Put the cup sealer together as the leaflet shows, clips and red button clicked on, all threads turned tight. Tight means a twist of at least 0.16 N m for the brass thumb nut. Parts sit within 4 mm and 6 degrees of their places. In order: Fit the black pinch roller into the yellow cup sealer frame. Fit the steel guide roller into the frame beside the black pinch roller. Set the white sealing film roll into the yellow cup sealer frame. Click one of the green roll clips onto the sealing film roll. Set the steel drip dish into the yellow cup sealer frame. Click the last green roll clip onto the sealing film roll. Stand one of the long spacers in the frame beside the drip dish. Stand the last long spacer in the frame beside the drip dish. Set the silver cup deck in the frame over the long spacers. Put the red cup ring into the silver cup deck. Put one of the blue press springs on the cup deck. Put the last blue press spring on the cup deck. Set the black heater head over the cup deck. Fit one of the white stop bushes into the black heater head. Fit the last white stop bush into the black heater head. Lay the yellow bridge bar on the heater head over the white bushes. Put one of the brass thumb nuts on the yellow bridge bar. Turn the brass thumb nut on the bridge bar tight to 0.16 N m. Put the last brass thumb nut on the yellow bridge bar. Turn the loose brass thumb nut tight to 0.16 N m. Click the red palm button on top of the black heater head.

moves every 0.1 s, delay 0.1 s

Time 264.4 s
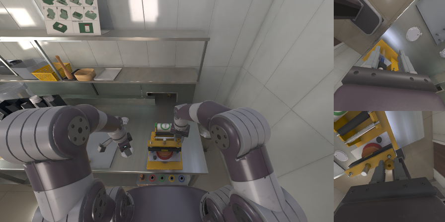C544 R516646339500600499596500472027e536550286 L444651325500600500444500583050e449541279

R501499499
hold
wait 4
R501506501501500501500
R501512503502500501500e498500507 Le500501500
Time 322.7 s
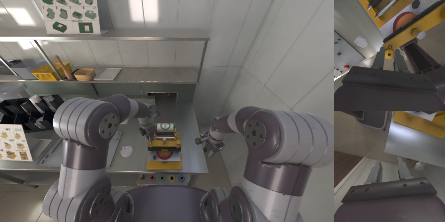C544 R556651324500600500459500591043e549543277 L474647341500600501569501428028e460545288

L500513497499500500500
L500509498
L500506499
L500506499
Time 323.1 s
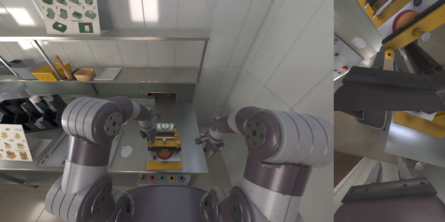C544 R556651324500600500459500591043e549543277 L474652340500600500569500428028e460547291

hold
hold
hold
L499502499
L499505499
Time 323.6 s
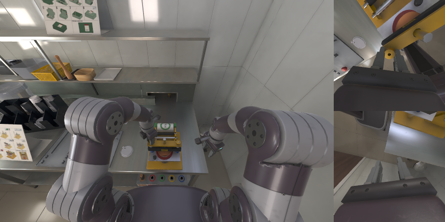C544 R556651324500600500459500591043e549543277 L474653340500600500569500428028e461547292

hold
hold
L500501499501523500500
L500501499501547500500
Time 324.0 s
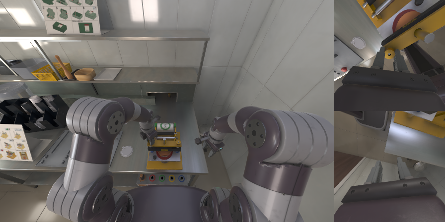C544 R556651324500600500459500591043e549543277 L474654340500600500569500428028e461548293

L500501499500557500500
L499501499500558500500
L499501499501559500500
L499501499501558501500
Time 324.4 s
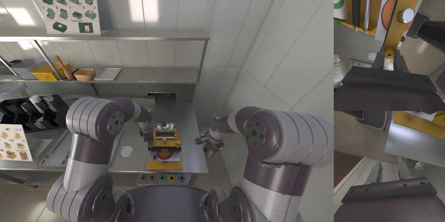C544 R556651324500600500459500591043e549543277 L474654340500600500501500400027e461548293

L499501499501558501500
L499501499501558501500
L499501500501558501500
L499501500501559500500
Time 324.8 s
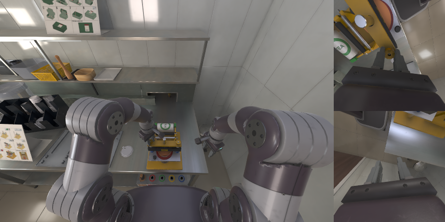C544 R556651324500600500459500591043e549543277 L474654340500600500426500433027e461548293

L499501500501558500500
L499501500501557501500
L499501500501558501500
L500501500501558500500
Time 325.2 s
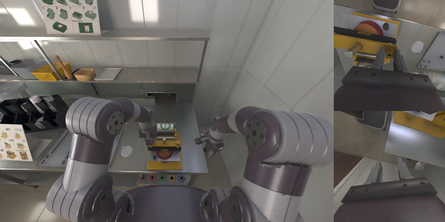C544 R556651324500600500459500591043e549543277 L474654340500600500401500512027e461548293

L500501500501558501500
L500501500501559501500
L500501500501558501500
L500501500501558501500
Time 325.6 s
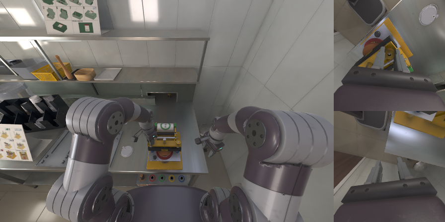C544 R556651324500600500459500591043e549543277 L474655340500600500444500583027e461548293

L500501500501558500500
L500501500501558500500
L500501500501558501500
L500501500501558500500
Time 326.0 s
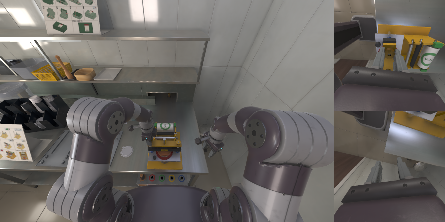C544 R556651324500600500459500591043e549543277 L474655340500600499526501597027e461548293

L500501499501558500500
L500501499501557500500
L500501499501558500500
L500501499501554500500
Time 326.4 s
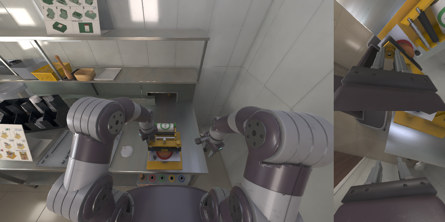C544 R556651324500600500459500591043e549543277 L474655340500600499590500544027e461548293

L500501499501535500500
hold
hold
hold
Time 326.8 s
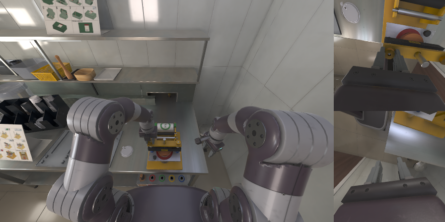C544 R556651324500600500459500591043e549543277 L474655340500600500600500495027e461548293

L500499499500500500500
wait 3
L500499499500500500511
hold
hold
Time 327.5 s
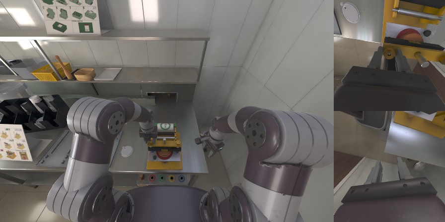C544 R556651324500600500459500591043e549543277 L474655340500600499600500494038e461548293

hold
L499500499501492500500
L499501499501470499500
L500501499500451499500
L500500499500445500500
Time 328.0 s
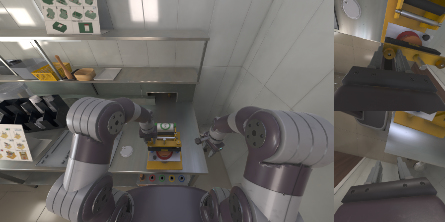C544 R556651324500600500459500591043e549543277 L474655340500600500599500514038e461548293

L500499499500443500500
L500499499500443499500
L500499499500443499500
L499499499500443500500
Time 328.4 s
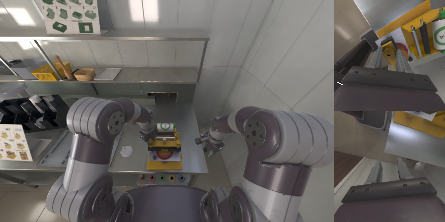C544 R556651324500600500459500591043e549543277 L474655340500600500556500583038e461548293

L499499498499443500500
L500499499500443499500
L500499499500443499500
L500499499500444500500
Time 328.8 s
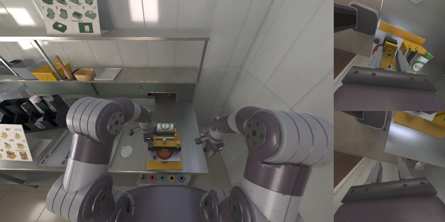C544 R556651324500600500459500591043e549543277 L474655340500600500475500597038e461548293

L500499499499443500500
L500499499500443499500
L499499499500442499500
L499499499500443499500
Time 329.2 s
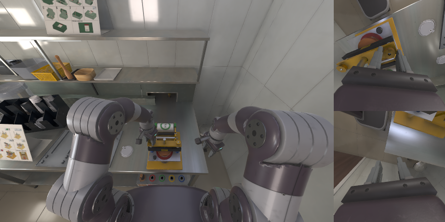C544 R556651324500600500459500591043e549543277 L474655340500600500411500546038e461548293

L500499499500443500500
L500499499500443500500
L500499499500444499500
L500499499500443499500
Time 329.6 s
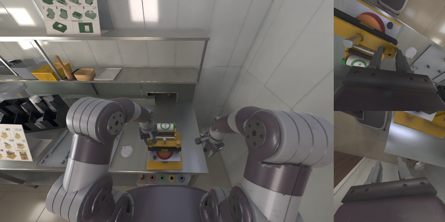C544 R556651324500600500459500591043e549543277 L474655340500600500407500464038e461548293

L499499499500443499500
L499499499500443499500
L500499499500443500500
L500499499500443500500
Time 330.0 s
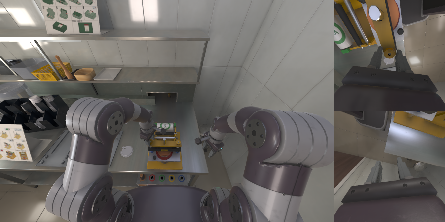C544 R556651324500600500459500591043e549543277 L474654340500600500465500406038e461548292

L500499499500443499500
L500500499500444499500
L499500499500452500462
L499499499500473500500
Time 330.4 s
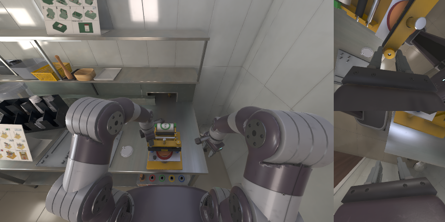C544 R556651324500600500459500591043e549543277 L474654340500600500547500412038e461548292

hold
hold
L500499499500509500500
L500499499500531500500
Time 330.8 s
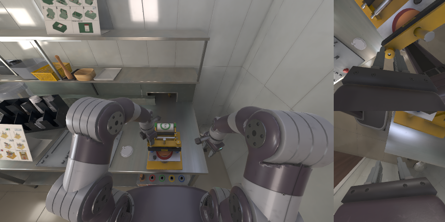C544 R556651324500600500459500591043e549543277 L474655340500600500566500425027e461548293

L500499499501549500500
L500499499501556500500
L500499500500557500500
L500499500501557501500
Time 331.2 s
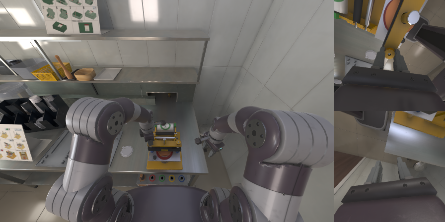C544 R556651324500600500459500591043e549543277 L474655340500600500522500402027e461548292

L500499500501558500500
L500499500500557500500
L500499500501556501500
L500499500501556500500
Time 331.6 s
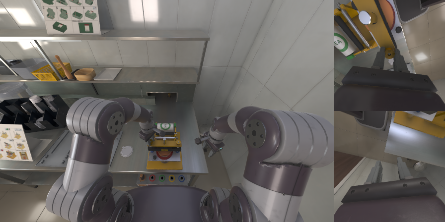C544 R556651324500600500459500591043e549543277 L474655340500600500433500426027e461548293

L500499500501557500500
L500499500501558501500
L500499500501557501500
L500499500501557500500
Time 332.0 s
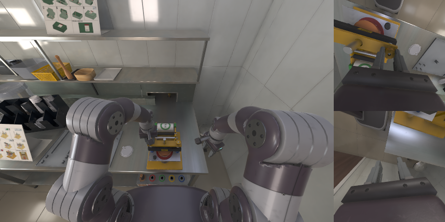C544 R556651324500600500459500591043e549543277 L474655340500600500400500501027e461548293

L500499500501558500500
L500499500501557501500
L500499500501557501500
L500499500501557500500
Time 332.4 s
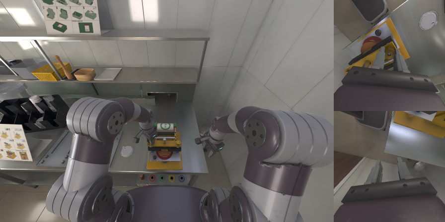C544 R556651324500600500459500591043e549543277 L474655340500600499435501576027e461548293

L500499500501557500500
L500499500501556500500
L500499500501557500500
L500499500502557500500
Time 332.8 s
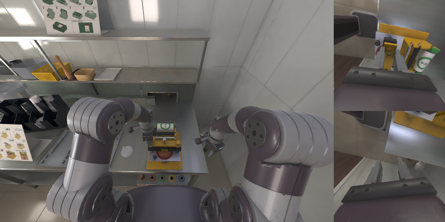C544 R556651324500600500459500591043e549543277 L474655340500600499513501599027e461548293

L500499500502556500500
L500499500501557500500
L500499500501558500500
L500499499501558500500
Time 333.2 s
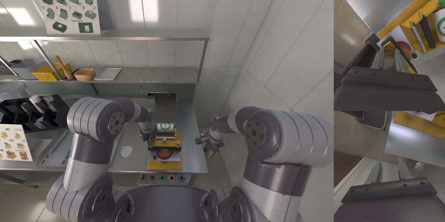C544 R556651324500600500459500591043e549543277 L474655340500600499583501556027e461548293

L500499499501548500500
L500499499501527500500
hold
L500499499501501499500
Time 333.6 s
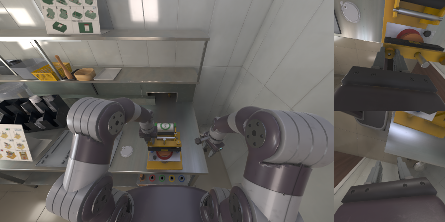C544 R556651324500600500459500591043e549543277 L474655340500600500600500494027e461548293

hold
hold
L500499499500500500511
hold
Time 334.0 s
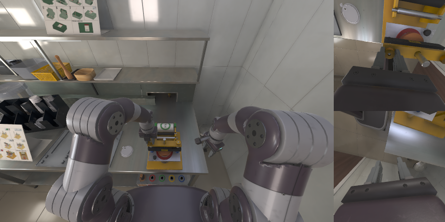C544 R556651324500600500459500591043e549543277 L474655340500600500600500493027e461548293

hold
hold
L500499499501491499500
L500499499500470499500
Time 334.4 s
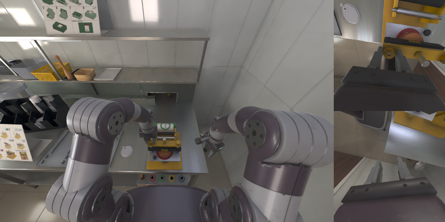C544 R556651324500600500459500591043e549543277 L474655340500600500600500495038e461548293

L499499499500452500500
L499500499500444500500
L500500499500443500500
L500499499500442499500
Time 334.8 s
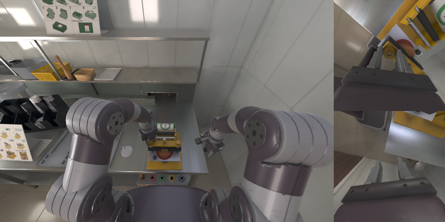C544 R556651324500600500459500591043e549543277 L474655340500600500580500560038e461548292

L500499499500442499500
L499499499500443500500
L499499499499444500500
L500499499500443499500
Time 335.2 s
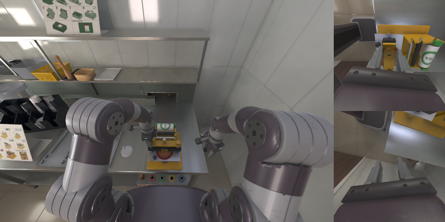C544 R556651324500600500459500591043e549543277 L474655340500600500508500600038e461548292

L500500499500443499500
L500500499500443500500
L500499499499443500500
L500499499500443499500
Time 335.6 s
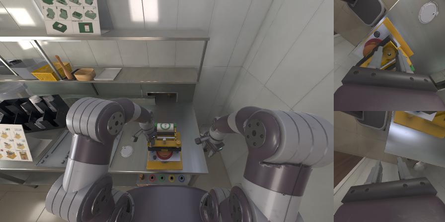C544 R556651324500600500459500591043e549543277 L474655340500600500431500572038e461548293

L499499499500443499500
L499499499500443499500
L500499499500443500500
L500500499500443500500
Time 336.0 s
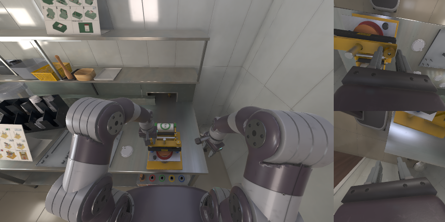C544 R556651324500600500459500591043e549543277 L474655340500600500400500507038e461548292

L500500499500444499500
L500499499500443499500
L499499499500444499500
L499499499500443499500
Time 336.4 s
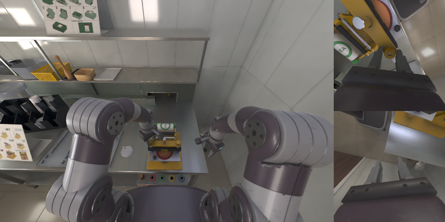C544 R556651324500600500459500591043e549543277 L474655340500600500437500423038e461548293

L500499499500443500500
L500499499500443500500
L500500499500443499500
L500500499500443499500
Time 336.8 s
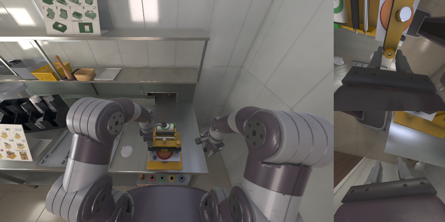C544 R556651324500600500459500591043e549543277 L474655340500600500516500401038e461548293

L500499499500452500462
L499499499500473500500
hold
hold
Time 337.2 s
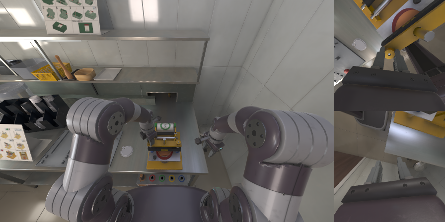C544 R556651324500600500459500591043e549543277 L474655340500600500566500425027e461548293

L499499499500509500500
L499499499500531500500
L499499499500549500500
L499499499501557500500
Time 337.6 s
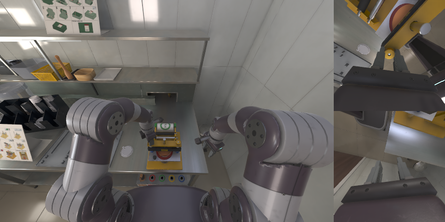C544 R556651324500600500459500591043e549543277 L474655340500600500550500414027e461548293

L499499499501557500500
L499499500500557501500
L499499500501557501500
L499499500501556500500
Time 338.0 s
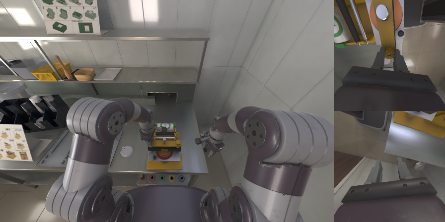C544 R556651324500600500459500591043e549543277 L474655340500600500459500409027e461548293

L499499500501557501500
L499499500501557501500
L499499500501557500500
L500499500501557500500
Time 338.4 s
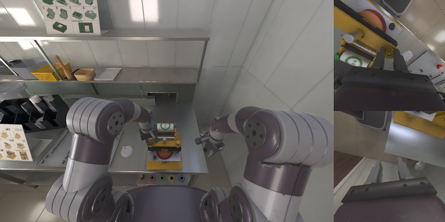C544 R556651324500600500459500591043e549543277 L474655340500600500404500471027e461548293

L500499501501556501500
L500499501501556500500
L500499501501557500500
L500499501501557501500
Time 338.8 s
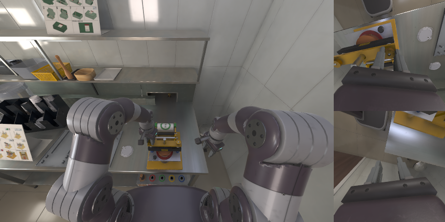C544 R556651324500600500459500591043e549543277 L474655340500600499414501551027e461548293

L500499500501557500500
L501499500501557500500
L501499500501557500500
L501499500501557500500
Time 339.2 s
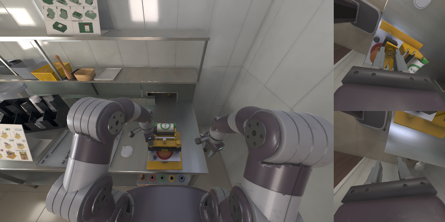C544 R556651324500600500459500591043e549543277 L474655340500600499481501598027e461548293

L501499500501557500500
L501500500501557500500
L501500499501556500500
L501500499501557500500
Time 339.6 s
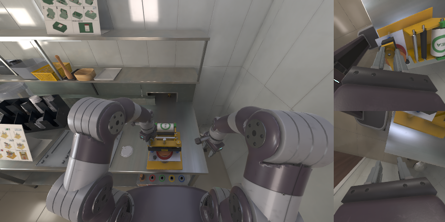C544 R556651324500600500459500591043e549543277 L474655340500600499561501579027e461548293

L501500499501557500500
L501500499501557499500
L500500499501548499500
L500499499501527499500
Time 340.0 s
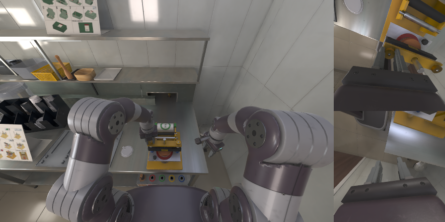C544 R556651324500600500459500591043e549543277 L474655340499600499600501508027e461548293

hold
hold
L500499499501500499511
hold
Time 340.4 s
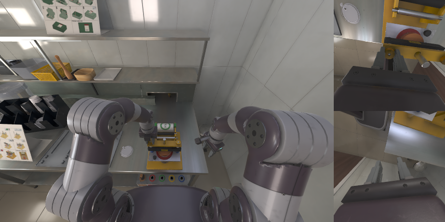C544 R556651324500600500459500591043e549543277 L474655340500600500600500494027e461548293

hold
hold
L500500499500498500500
L500500499500481500500
